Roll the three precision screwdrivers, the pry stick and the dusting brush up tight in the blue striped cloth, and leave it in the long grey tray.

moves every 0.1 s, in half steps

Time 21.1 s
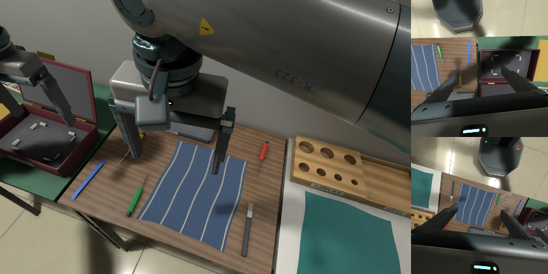C552 R491584300500600500402500519128e561529254 L406606341500600500402500519128e327558319

R498498498 L498498498
B503496495
B511485483
B521473468
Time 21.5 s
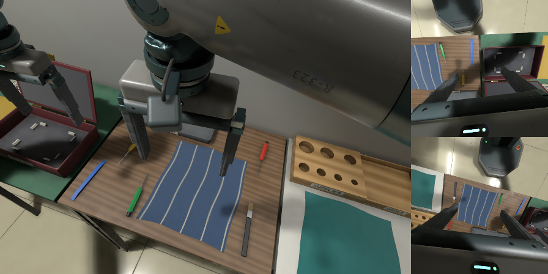C552 R497583299501600500403501522128e565529252 L414605343501600500403501522128e332558323

B527465459
B527464458
B522470466
B512483480
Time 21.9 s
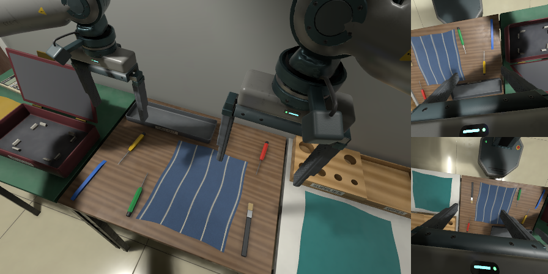C552 R530585298499600500406499533128e589529242 L452606351499600500406499533128e366558340

hold
hold
hold
hold
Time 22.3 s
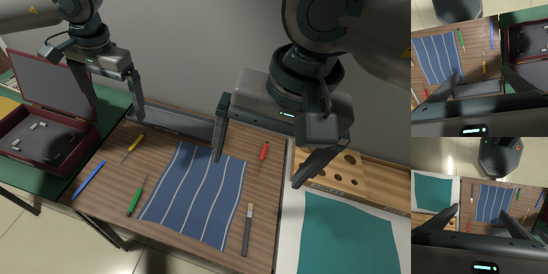C552 R526583297500600500406500533128e590528241 L448605350500600500406500533128e367558340

hold
hold
hold
hold
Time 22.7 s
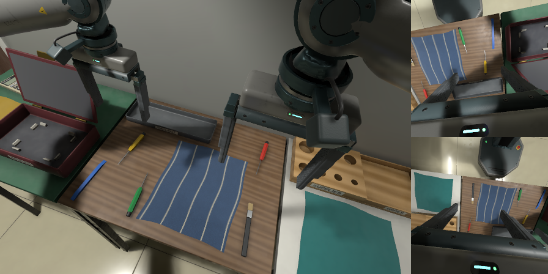C552 R528584297500600500406500534128e590529241 L451606350500600500406500534128e368558341

hold
hold
hold
hold
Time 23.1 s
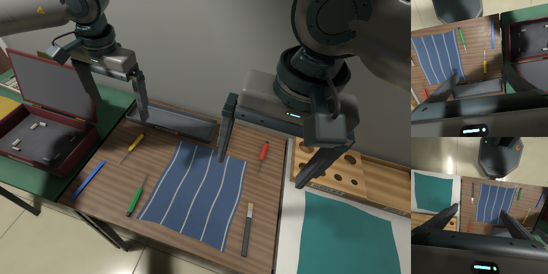C552 R528584297500600500406500534128e590529241 L450606350500600500406500534128e368558341

hold
hold
L500508502
L500532512500502500500e500510502
L500568526498506500500e498514502
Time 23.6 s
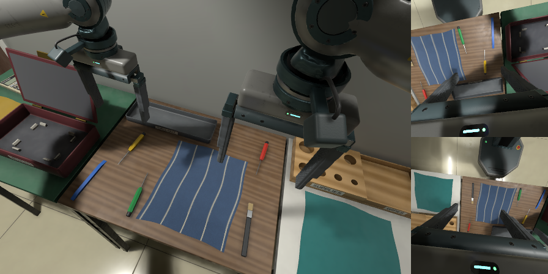C552 R528583297500600500406500534128e590529241 L450609351500600500406500534128e368558341

L498602540498510500500e494518501
L490626549500512498500e490522500
L482630552502512498500e488524500
L477618545502512498500e486516498
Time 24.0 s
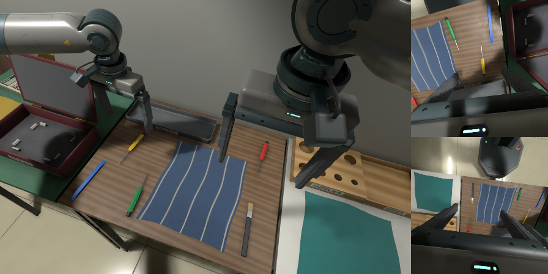C552 R528584297500600500406500534128e590528241 L449628359500600499408500540128e366561341

L479590533e490514498
L485552520
L493522509502502500500
hold
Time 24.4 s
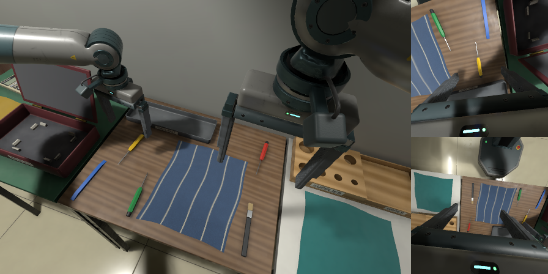C552 R528584297500600500406500534128e590529241 L447638363500600499410500543128e365563341

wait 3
L498498498
hold
L497496495
hold
hold
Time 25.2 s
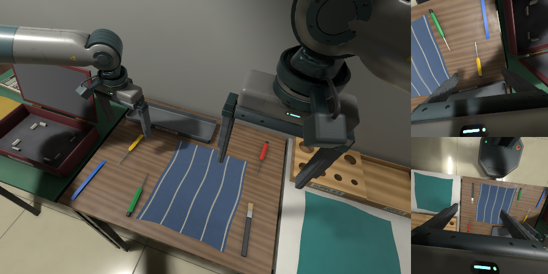C552 R528584297500600500406500534128e590529241 L447638363500600500410500543128e365563341

hold
L478502474500500500484
L458506447500498500460
L432512419
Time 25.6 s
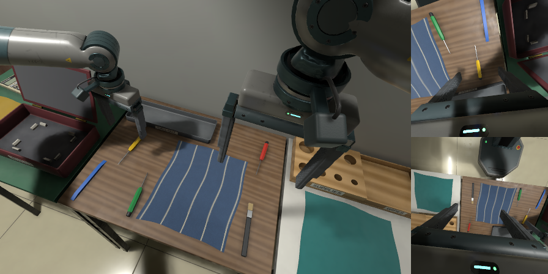C552 R528584297500600500406500534128e590529241 L444638360500600500410500543095e361563340

L416516400500496500469
L408518389500496500500e402508465
L404520386500496500479e405512461
L408530389498496500500e407516457
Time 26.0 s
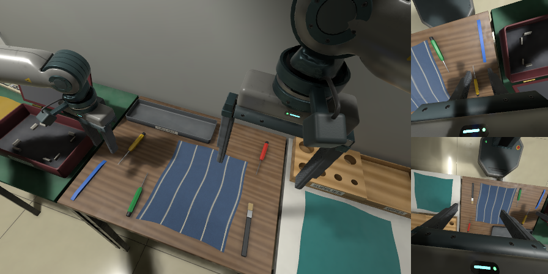C552 R528583297500600500406500534128e590529241 L430641343500600501409500541043e346564334

L417542398498496500497e419524461
L437556423
L461558451
L480548475
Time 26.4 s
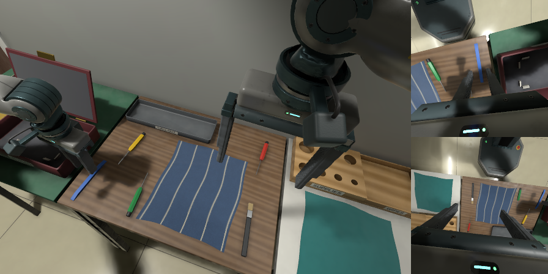C552 R527583297500600500406500534128e590528241 L419649330500600501408500539040e335569329

hold
hold
hold
hold
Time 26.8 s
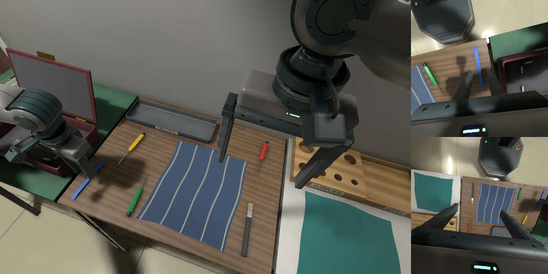C552 R528584297500600500406500534128e590528241 L418652329500600500408500539040e334571328

R507536495500498500486 L498518498500500500488
R515576492500496500466 L496536497
R524618490500496500500e531566495 L496548497
R530642488500494500481e534576491 L498546498
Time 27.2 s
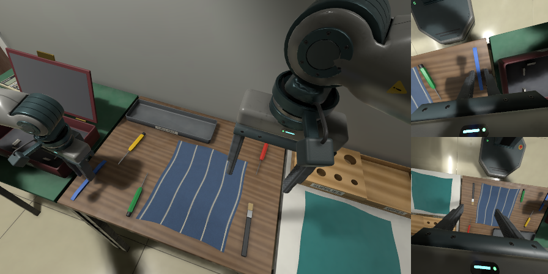C552 R529593297500600500405500532094e593534241 L417657328500600500408500539028e334573328

R532654487500494500500e534584489 L498532498
R533660485500494500482e532590489 L498516498500500500472
R531662485502494500500e530592486
R528660486502494500488e526590488
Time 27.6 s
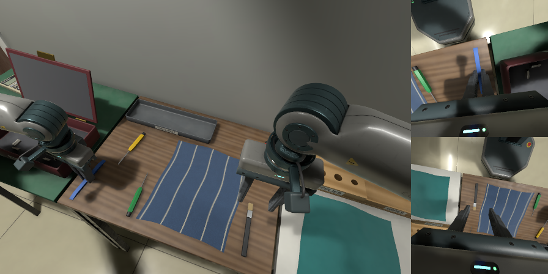C552 R535619295500600499404500529057e598548239 L417661328500600500408500539011e334575328

R526656488502494500500e517586495
R522648489e510580500
R515630492500496500500
R509606493
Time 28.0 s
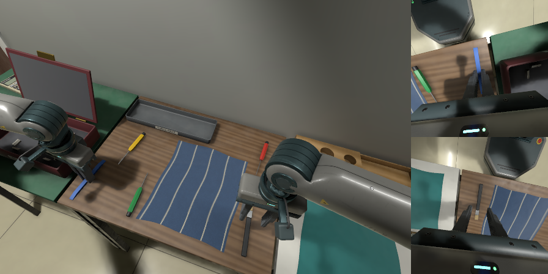C552 R539644293500600499404500526045e601561238 L417661328500600500408500539011e334575328

R505568497
R501536496
hold
hold
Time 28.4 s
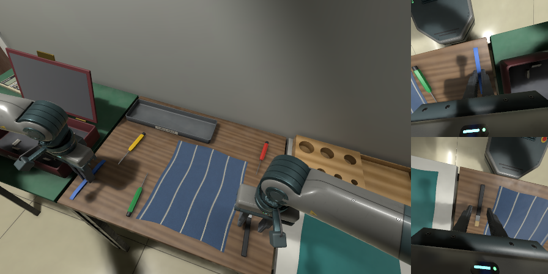C552 R539653293500600499403500526045e601566238 L417661328500600500408500539011e334575328

hold
R500498500
R501508496502498500486 L500482498
R502526490502496500500 L502446498
R500540488500494500500 L522416501500488500500
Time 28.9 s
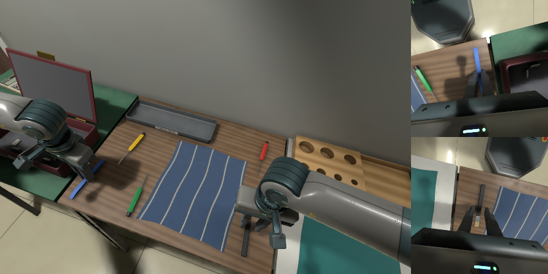C552 R539655293500600500403500525031e602567238 L417658329500600500408500539011e334574328

R500546488 L557404509500472500500e556448531
R501538494 L599420517500452502500e600454550
R501524496 L632450524500436502500e636472562
R500512498500500500469e497510504 L650478525500428500500e651490560
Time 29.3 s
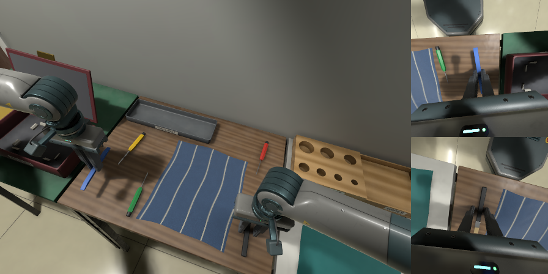C552 R539661291500600500403500523031e601570238 L430646331499600500402500518011e346567335

L660488527500422498500e660496551
L662496527502422498500
L664500527502420498500
L664500527502420498500
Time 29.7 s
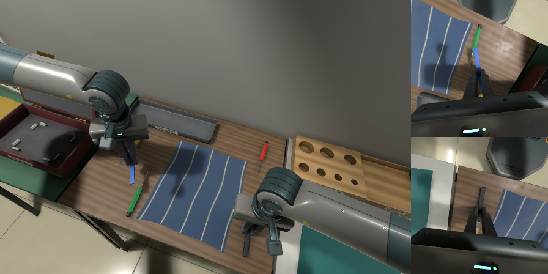C552 R539661292500600500403500523013e601570238 L456645336499600499403499474011e373567343

L664498527502420498500
L663498529502420498500
L661500529502420498500
L661500529502420498500e655508481
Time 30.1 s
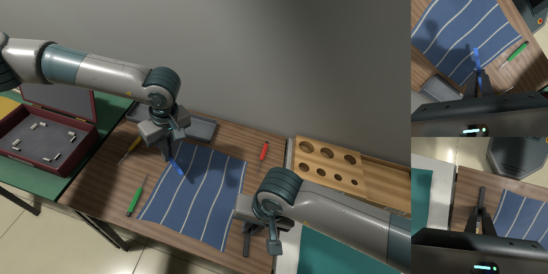C552 R539661292500600500403500523013e601570238 L483644341499600499424498435011e399568344

L661500529502420498500e658504470
L646514527503428496500
L618540522502442498500
L580558516502460498500
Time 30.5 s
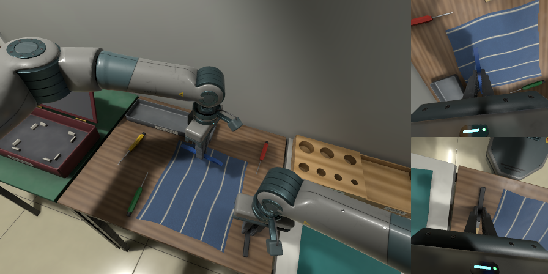C552 R539661291500600500403500523013e601570239 L507647345499600499457498410011e423570339

L541564508502478498500
L514562502
L500556498
L496542497
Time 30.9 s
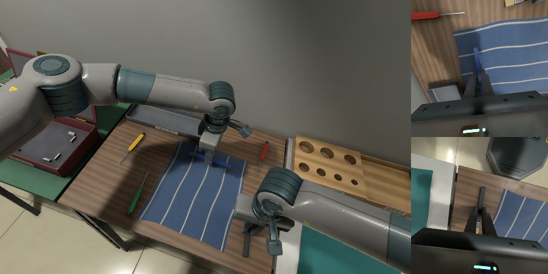C552 R539661291500600500403500523013e601570239 L513657346499600500466499406011e429576336

L496526497
L496510497500500498510
L496502497500500500507
hold
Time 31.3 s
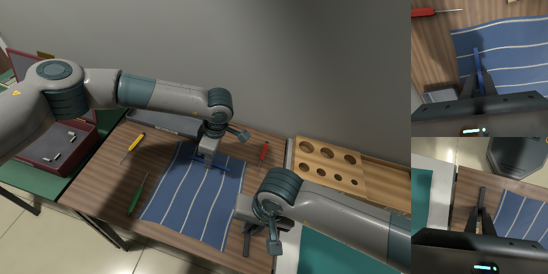C552 R539661291500600500403500523013e601570238 L512660345500600500466500406018e429578336

L498498500
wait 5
L498500500
hold
hold
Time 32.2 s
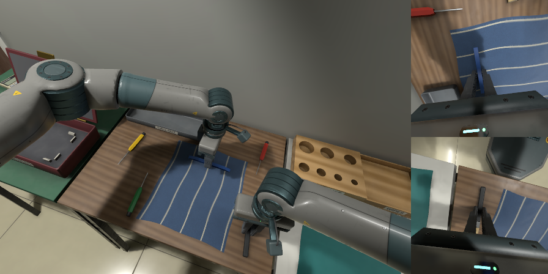C552 R539661291500600500403500523013e601570238 L512660346500600500466500406018e429578336

R500470498 L498466500
R498438502500504500500 L492434501500496498503
R489406521502518500500 L469410507500480498500
R476400539500536500500e480446535 L439410513500462500504
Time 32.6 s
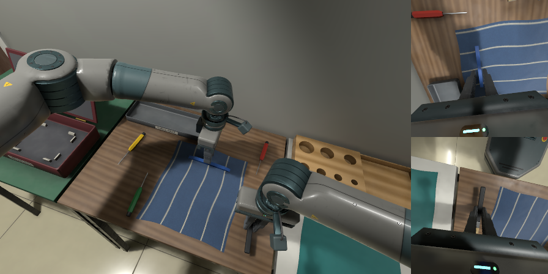C552 R539652293499600500404499528013e602566238 L510651346500600500471500404025e427573337

R464426561500554498500 L412436521500446500500
R460458577498566500500 L395464526500434500504
R457484584500574500500 L386486529500428500500
R456494588500578500500 L382494530500424500503
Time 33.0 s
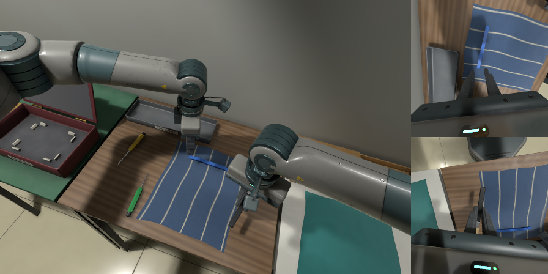C552 R533645305500600499421500561013e596561248 L494645351500600500507500400032e411568342

R454496588502578500500 L380498528500424500500
R454498588502578500500e448498577 L380498528498424500504
R454498588502578498500 L380498528498424502500
R454498588502578498500 L380498528498424502504
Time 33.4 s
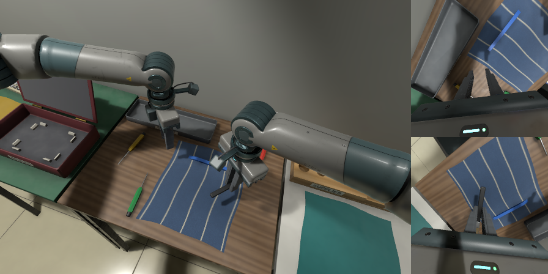C552 R526645320500600499455501589013e588561261 L475644356500600500548500412040e393567344

R456498588502578498500 L380498528500424502500
R456498588502578500500 L382500528500424500504e396492492
R456498588502580500500 L385508527500426500500e399498488
R456500586502578500500 L393520526500430500500
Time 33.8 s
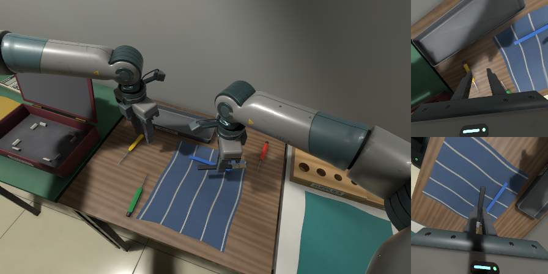C552 R519645335500600499498501600013e577561273 L456645361501600500580500440044e375566343

R457512582502574500500 L418540518500448502500
R462526575502568500500 L448554512500468502500
R474546551502548500500 L475544504500484502500
R486560524
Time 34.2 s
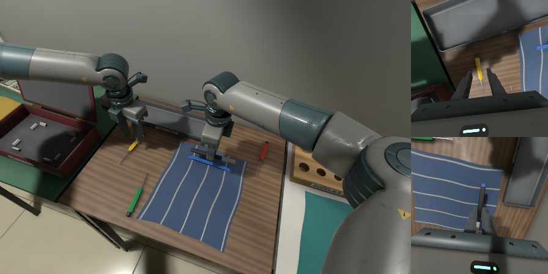C552 R513650346500600499532501595013e567564282 L447653363500600500590500457044e366570341

R495560503e488532510
R497550495
R497532493
R499518496500500500510
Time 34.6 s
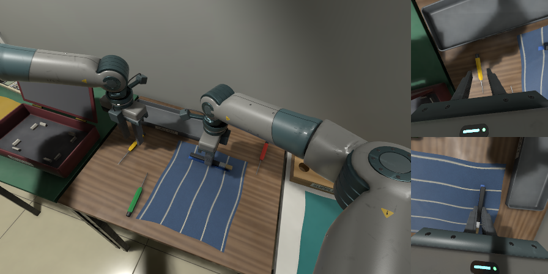C552 R512658346500600500534500594013e566568283 L447653363500600500590500457044e366570341

R500506498500500500507
hold
L500498498
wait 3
R501498496
R501496496 L502498498
hold
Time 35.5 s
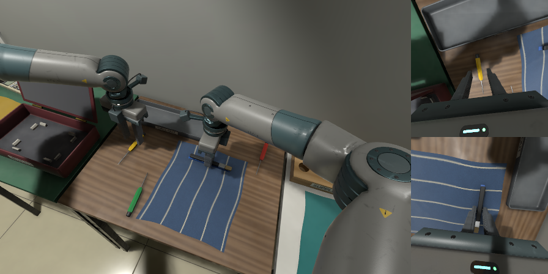C552 R512658346500600500534500594020e566569283 L447653363500600500590500457044e366570341

R501496496
hold
hold
hold
R502460498500498500500 L501512494500498500489
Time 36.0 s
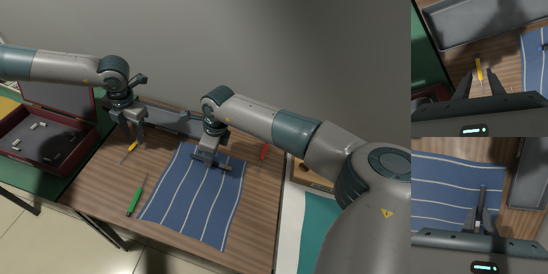C552 R512658346500600500534500594020e566569283 L447653363500600500590500457044e366570341

R510428500500492500504 L501528492500494500500
R536416506500470500500 L501538492
R561430511500446500504 L501536494
R582456517500428500500 L501526496
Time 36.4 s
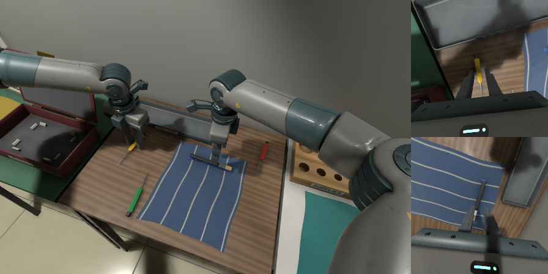C552 R519646347500600500516500599028e569563281 L447659362500600500591500459033e367573341

R594476519500420500504 L500512498500500500467
R596492519500418500500
R598496519500416500504
R598498519500416498500
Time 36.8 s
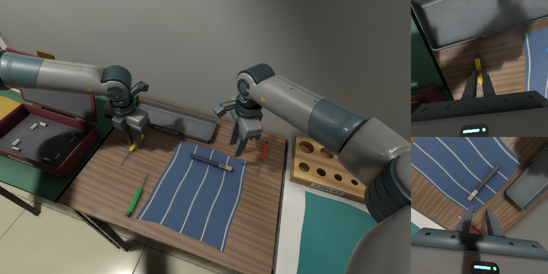C552 R534644351499600500470500595036e574564276 L447660362500600500591500459014e367574341

R598498519500416498504
R598498519502416498500
R598500519500414500503
R598504519500416500500e505514495
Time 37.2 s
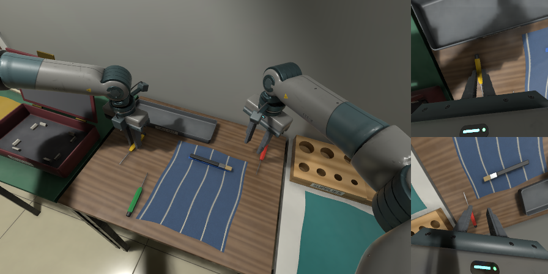C552 R550644354500600500430500571043e577566274 L447660362500600500591500459014e367574341

R590514518500420500500e497516504 L500500498
R571536513502436498500
R547554509502456498500
R526548504
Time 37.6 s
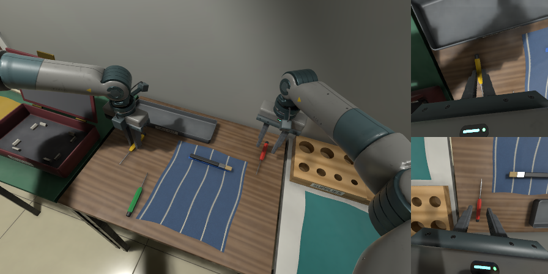C552 R561651357499600500410499544043e578569273 L448660362500600500591500459014e367575341

hold
hold
hold
hold
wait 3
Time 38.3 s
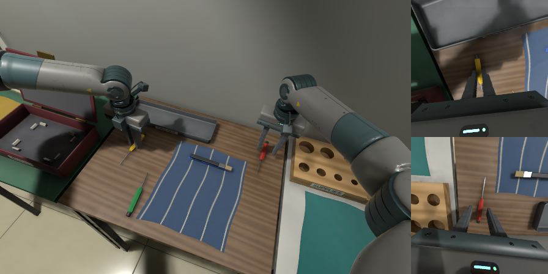C552 R562653357500600500409500542043e577571273 L448660362500600500591500459014e367575341

R498498500
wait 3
R496514499500500500490 L500464498
R494530501 L507430495500504500500
R496540501 L535406485502522498500
